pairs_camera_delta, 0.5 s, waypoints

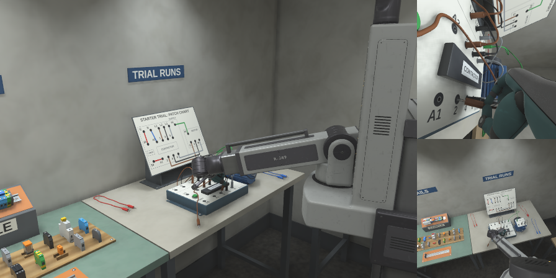R 81 200 1497, 71 60 38, -16 -38 91, 0, tips 16 40 103, 20 52 103, 7 33 76, -8 29 68, -17 30 61. Base. Camera 667, -1 -97 -26

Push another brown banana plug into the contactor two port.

position x=-7 y=+9 z=+0 rotation rx=-0.7 ry=-0.7 rz=+2.9 thumb thumb_x=+2 thumb_y=+5 thumb_z=-2 index index_x=+1 index_y=-5 index_z=-4 middle middle_x=+0 middle_y=-1 middle_z=-4 ring ring_x=-1 ring_y=+0 ring_z=-4 little little_x=+0 little_y=+1 little_z=-2 | base forward=+0 left=+0 turn_left=+0.0
